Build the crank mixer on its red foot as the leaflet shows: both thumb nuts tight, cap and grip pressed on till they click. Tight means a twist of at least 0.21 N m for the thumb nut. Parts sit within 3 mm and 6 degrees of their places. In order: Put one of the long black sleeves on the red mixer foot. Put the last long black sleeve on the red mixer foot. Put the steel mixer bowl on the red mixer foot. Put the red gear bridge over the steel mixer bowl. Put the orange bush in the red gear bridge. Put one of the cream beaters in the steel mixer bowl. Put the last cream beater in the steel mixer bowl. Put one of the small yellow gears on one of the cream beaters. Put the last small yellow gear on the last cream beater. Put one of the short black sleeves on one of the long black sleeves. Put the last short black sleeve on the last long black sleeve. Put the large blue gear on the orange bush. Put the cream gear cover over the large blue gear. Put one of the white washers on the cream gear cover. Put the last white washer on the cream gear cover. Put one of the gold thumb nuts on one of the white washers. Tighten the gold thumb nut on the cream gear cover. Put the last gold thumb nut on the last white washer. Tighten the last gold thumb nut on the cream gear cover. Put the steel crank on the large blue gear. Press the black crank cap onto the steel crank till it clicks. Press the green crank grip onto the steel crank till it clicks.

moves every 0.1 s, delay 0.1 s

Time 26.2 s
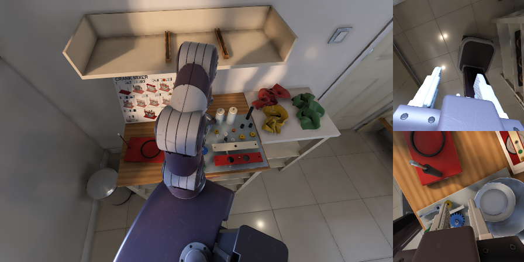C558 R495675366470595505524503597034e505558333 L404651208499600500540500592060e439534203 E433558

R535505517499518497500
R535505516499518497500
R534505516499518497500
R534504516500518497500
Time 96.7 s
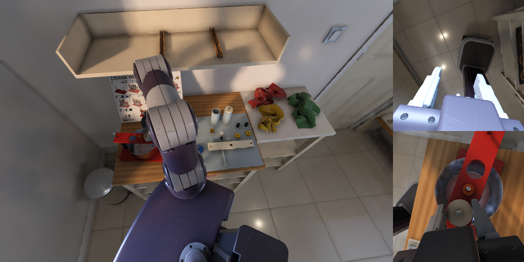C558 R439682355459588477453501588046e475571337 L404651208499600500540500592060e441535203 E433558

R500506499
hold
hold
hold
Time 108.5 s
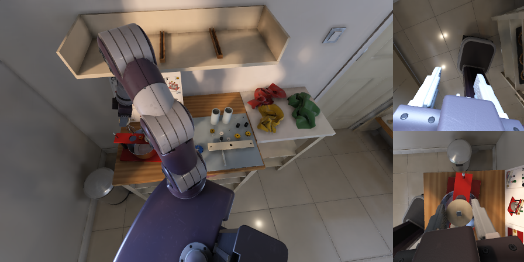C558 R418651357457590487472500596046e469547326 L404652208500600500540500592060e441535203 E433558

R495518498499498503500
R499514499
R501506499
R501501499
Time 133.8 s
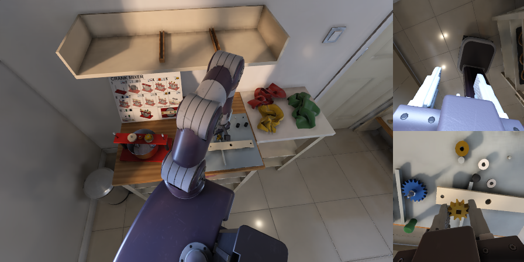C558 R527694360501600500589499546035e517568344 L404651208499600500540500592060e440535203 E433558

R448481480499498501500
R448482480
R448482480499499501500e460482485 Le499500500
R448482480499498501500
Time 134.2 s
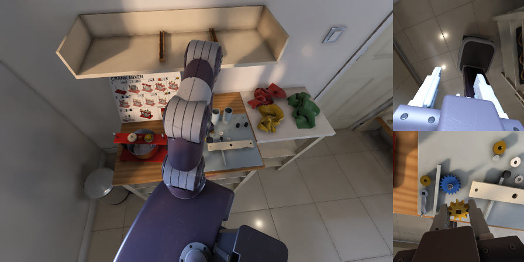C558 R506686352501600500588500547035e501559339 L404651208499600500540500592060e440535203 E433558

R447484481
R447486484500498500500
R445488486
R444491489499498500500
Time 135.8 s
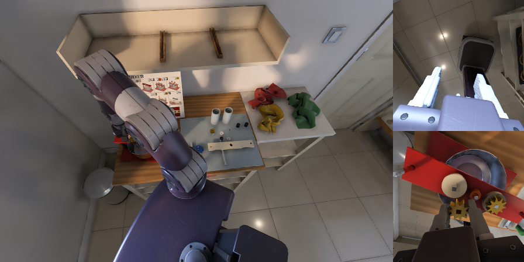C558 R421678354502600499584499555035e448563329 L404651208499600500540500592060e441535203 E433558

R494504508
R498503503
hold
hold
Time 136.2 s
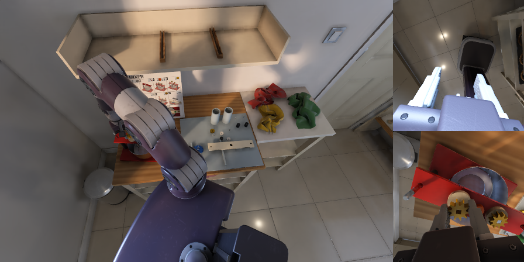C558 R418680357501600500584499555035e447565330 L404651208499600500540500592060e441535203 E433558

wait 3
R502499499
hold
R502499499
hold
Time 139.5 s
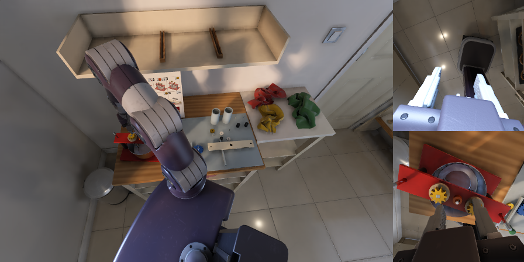C558 R434672361500600499587501550049e460556332 L404651208500600500540500592060e440535203 E433558

R552513513500506499500
R553513513500506499500
R553513512501506499500
R552513512501506499500
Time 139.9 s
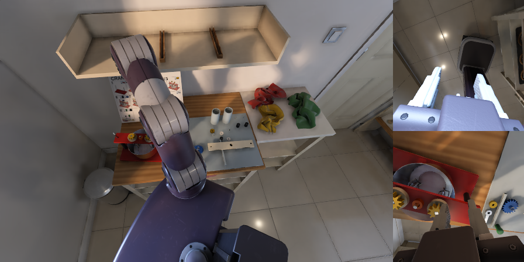C558 R456677367500600499591501542034e471558340 L404651208500600500540500592060e440535203 E433558

R552513512500506499500
R552513513500506499500
R553514513501506499500
R553513513501506499500
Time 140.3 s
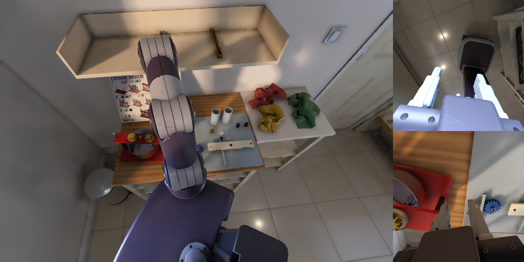C558 R477683372500600499594501534034e485562347 L404651208500600500540500592060e440535203 E433558

R552513512501506499500
R552513512500506499500
R552513513500506499500
R552512513501506499500
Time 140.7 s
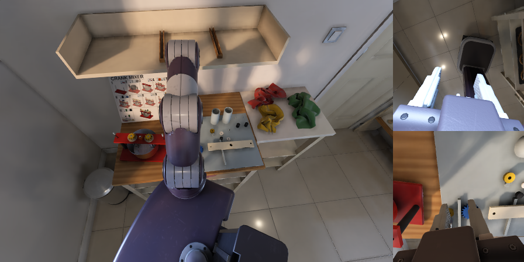C558 R499689378499600499597501526034e499568351 L404651208500600500540500592060e440535203 E433558

R552513513501506499500
R551513512500506499500
R551513512500506499500
R552513513501506499500
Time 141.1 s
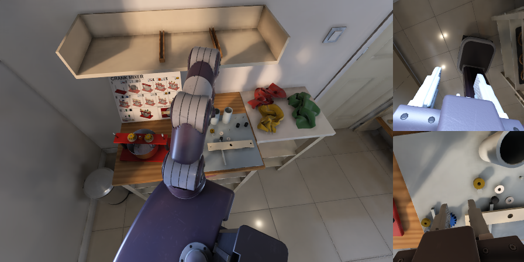C558 R521695383499600499599501517034e514576354 L404651208499600500540500592060e440535203 E433558

R551513512501506499500
R552513512500506499500
R552512513500506499500
R551512513501506499500
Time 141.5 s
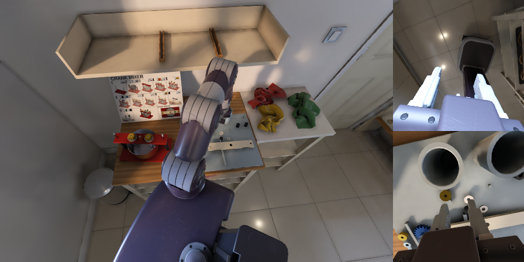C558 R542700389499600498600501508034e527587354 L404651208499600500540500592060e440535203 E433558

R549513512501506499500
R547512511501506499500
R539510510501505499500
R531508508500504499500
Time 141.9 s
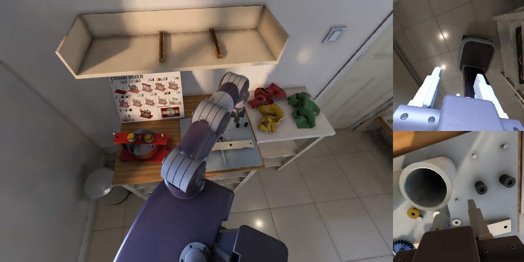C558 R563706394499600499600501499034e537601353 L403651208499600500540500592060e440535203 E433558

R521505506
R513503503501501499500
R506501501501501499500
hold
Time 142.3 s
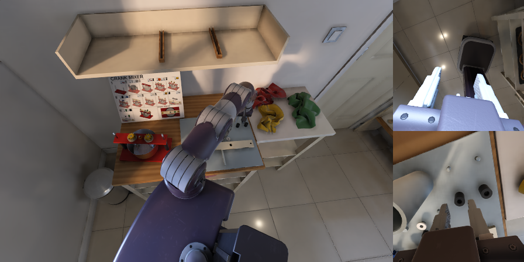C558 R571708396499600499600501496034e539608352 L403651207499600500540500592060e440535203 E433558

hold
hold
R499499500
R499502500
R498509499501500499500
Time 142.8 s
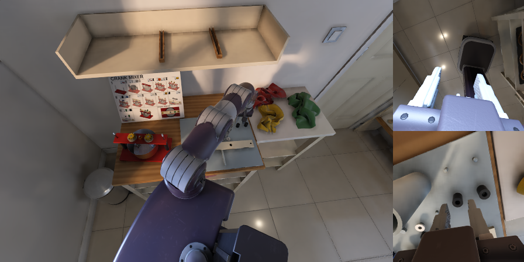C558 R571708396499600499600500496034e539608352 L403651208499600500540500592060e440535203 E433558

R497515498
R498518499
R499518499
R499513499
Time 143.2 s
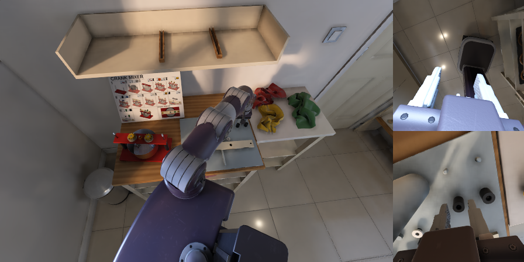C558 R571715396500600499600500496034e539615352 L403651208499600500540500592060e440535203 E433558

R500507500
R500502500
R499500499
hold
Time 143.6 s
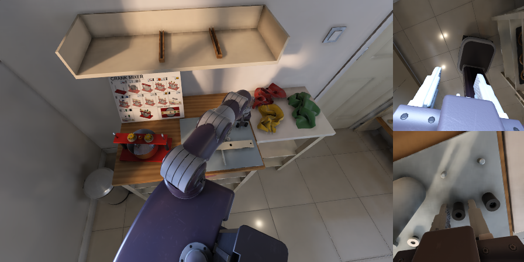C558 R571718396500600500600500496034e539617352 L403651207499600500540500592060e440535203 E433558

R499499499500500500466
hold
hold
hold
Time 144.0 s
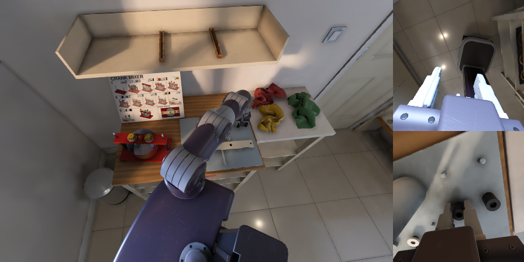C558 R571718396500600500600500496021e539617352 L403651207499600500540500592060e440535203 E433558

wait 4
R498499499
hold
hold
hold
R499489499
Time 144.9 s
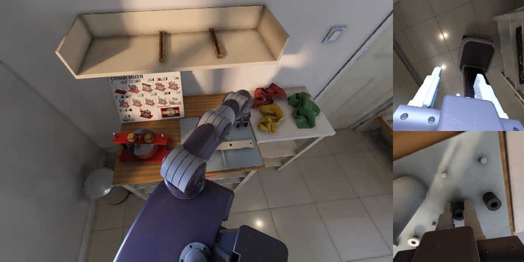C558 R570718396500600500600500496021e539617352 L403651208499600500540500592060e440535203 E433558

R499480499
R497475499
R493476497
R481479493500498500500
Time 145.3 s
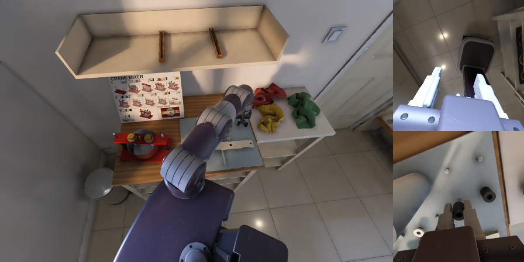C558 R569709395500600500600500496021e539606352 L403651207499600500540500592060e440535203 E433558

R468483488499495500500
R458483484499494500500
R452482481499494501500
R449481480500493501500
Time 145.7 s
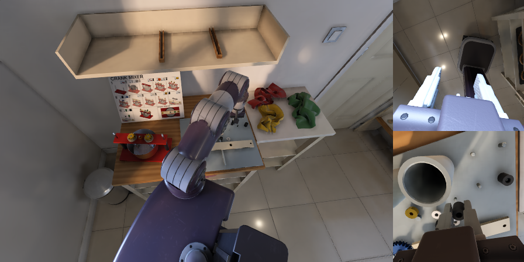C558 R553702390501600500600499504021e531589353 L403651207499600500540500592060e440535203 E433558

R449481480499493501500
R448481480499493500500
R449482480499493500500
R450482480500493501500
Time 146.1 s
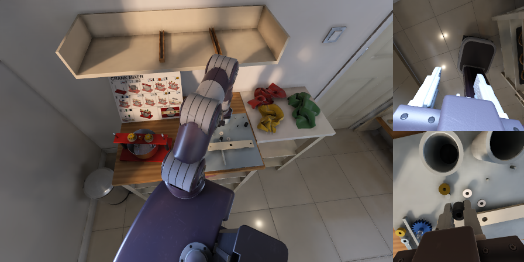C558 R532695382502600500599498514021e518575351 L404651208499600500540500592060e440535203 E433558

R450481480500493501500
R449481480499493501500
R449482481499493501500
R448482481499493501500
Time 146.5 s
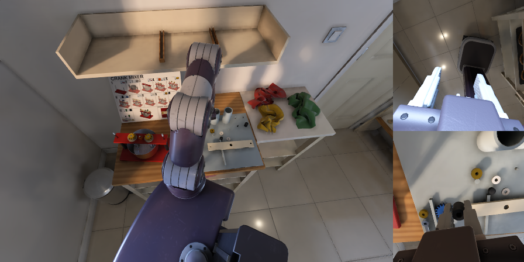C558 R510687374501600500597498524021e505565348 L404651208499600500540500592060e440535203 E433558

R449482480500493501500
R449481480500493501500
R449481480499493501500
R450482481499493501500
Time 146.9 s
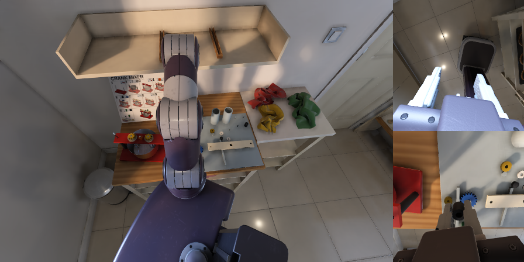C558 R489679366502600500594498534021e490557341 L404651208499600500540500592060e440535203 E433558

R449482481499493501500
R451482481499493501500
R453483482500494501500
R461486485500495502500
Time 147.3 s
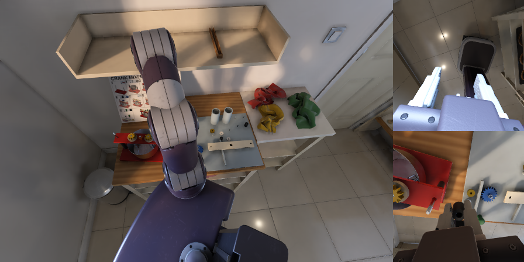C558 R468672358502600501590498543021e477551332 L404651208499600500540500592060e440535203 E433558

R470490488499496502500
R481495493499497501500
R491501497
hold
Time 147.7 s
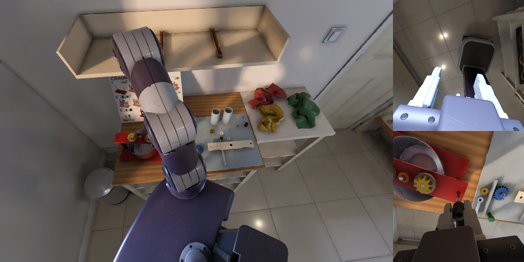C558 R460670355501600500589499547021e473549329 L404651208499600500540500592060e440535203 E433558

hold
hold
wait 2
R500500500
R501500500
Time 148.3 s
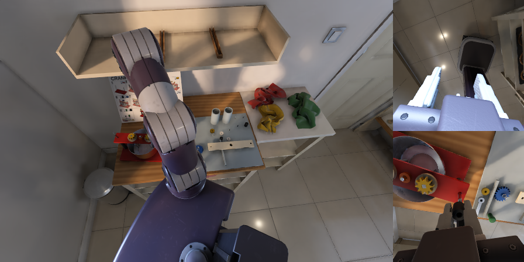C558 R459670355501600500589499547021e473550329 L404651208499600500540500592060e440535203 E433558

hold
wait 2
R501500499
R502502499
R502504499
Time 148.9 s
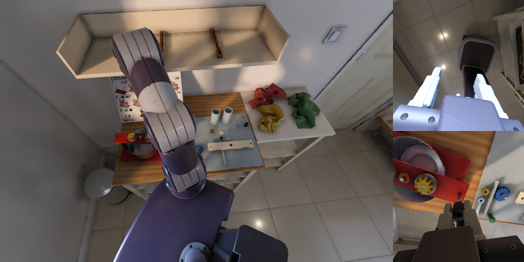C558 R460671355501600500588499547021e473550329 L404651208499600500540500592060e440535203 E433558

R501505499
R501504499
R501503500
R500502500
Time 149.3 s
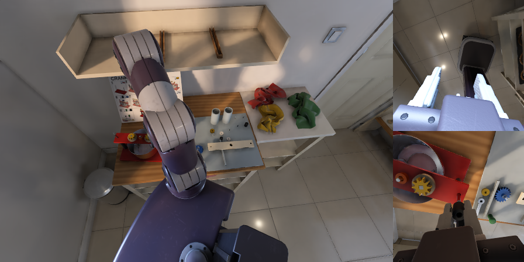C558 R460673355501600500588499547021e472551331 L404651208499600500540500592060e440535203 E433558

R500501499
hold
hold
hold
R501509499
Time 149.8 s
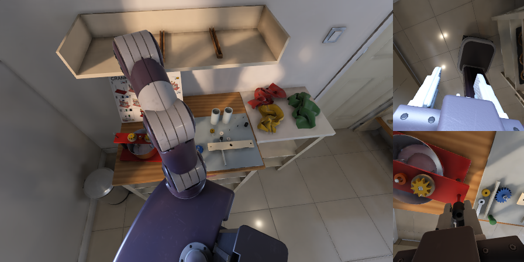C558 R460673355501600500589499547021e472552331 L404651208499600500540500592060e440535203 E433558

R501519499
R500523500e493517516
R500522500e493517516
R500516500e496513511
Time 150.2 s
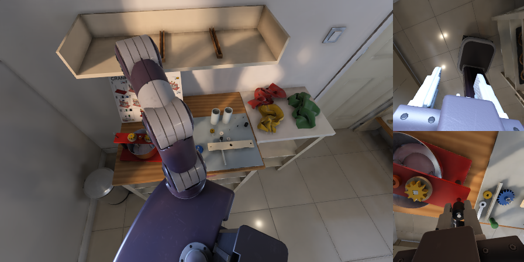C558 R460682355501600500588499547021e469559337 L404652208499600500540500592060e440535203 E433558

R500509499e499507505
R501503499501500501500e500503502
Re501501501
hold
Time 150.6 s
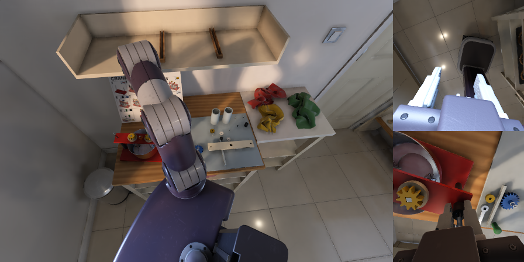C558 R460685355500600500589500546021e468561338 L404652208499600500540500592060e440535203 E433558

R500500499
R500500499500500500514
R500500499500500500513
hold
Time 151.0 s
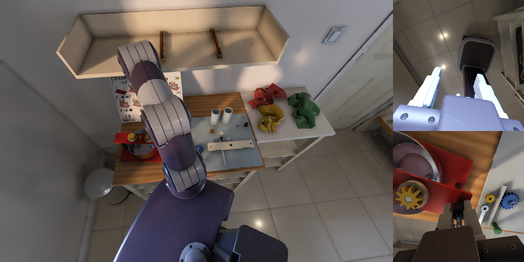C558 R460685355500600500589500546033e468561338 L404652208499600500540500592060e440535203 E433558

hold
R501497499
R501488499
R501477500
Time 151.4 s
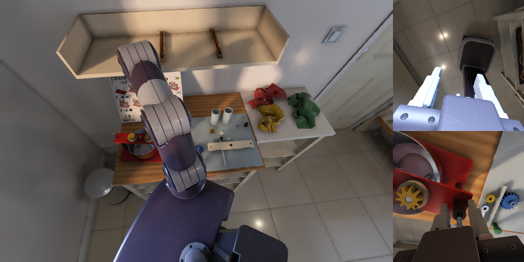C558 R460685355500600500589500546034e469559337 L404652208499600500540500592060e440535203 E433558

R505465501
R511459503500501500500
R521468506500503500500
R532481510501504500500
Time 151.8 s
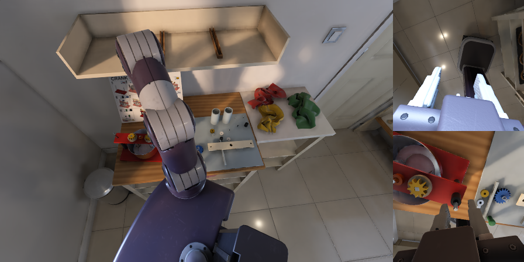C558 R463670356500600501589500546034e476548330 L404652208500600500540500592060e440535203 E433558

R542497515501505499500
R548509517501506499500
R550515518501506499500
R551517518502506499500
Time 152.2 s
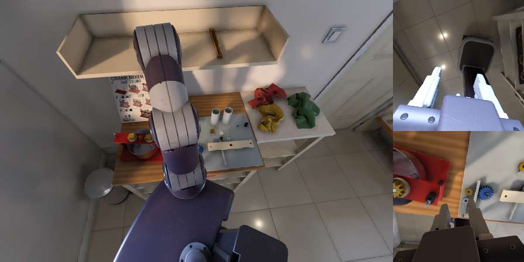C558 R481670362499600502592500539034e488550334 L404652208500600500540500592060e440535203 E433558

R552517517502506499500
R551517517502507499500
R551517517502507499500
R551518517503506499500
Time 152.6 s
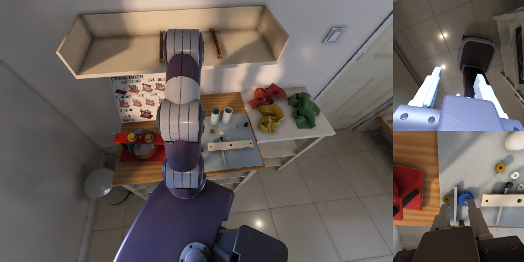C558 R502678370499600504595499530034e501557342 L404651208500600500540500592060e440535203 E433558

R551518517503506499500
R551517516502506499500
R551517516502506499500
R550517517502506499500
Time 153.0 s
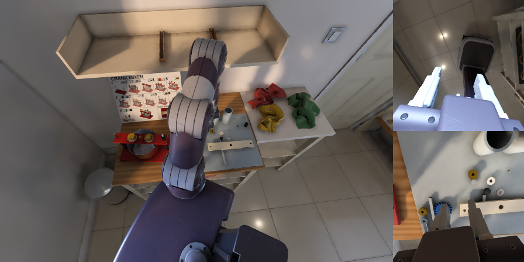C558 R523685377499600506598499522034e515566346 L404651208499600500540500592060e440535203 E433558

R551517517502507499500
R550517516502507500500
R550517517502506500500
R550518517502506499500
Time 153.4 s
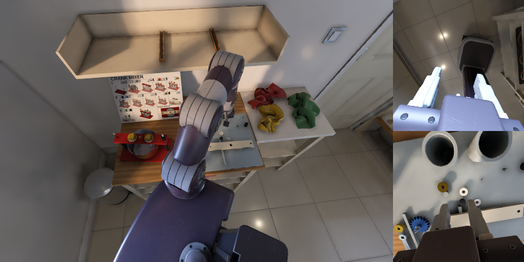C558 R545693384499600508599500513034e529578348 L404651208499600500540500592060e440535203 E433558

R550518517503506499500
R550517517503506499500
R549516516502506500500
R547516516502506500500
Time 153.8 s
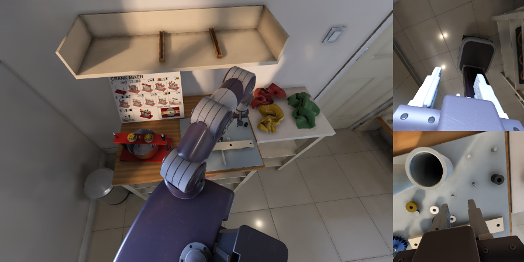C558 R566701392500599511600500504034e540593348 L403651208499600500540500592060e439535203 E433558

R541515514502505499500
R533512511502504499500
R523508508502503499500
R514505505502502499500
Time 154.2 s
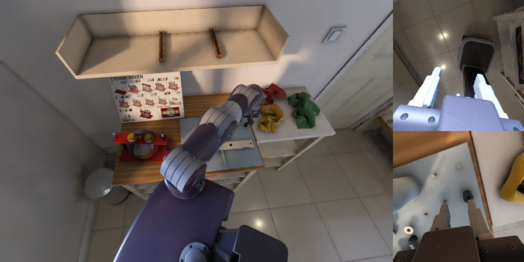C558 R582706397500599512600501497034e545609347 L403651207499600500540500592060e439535203 E433558

R506502502
hold
hold
hold
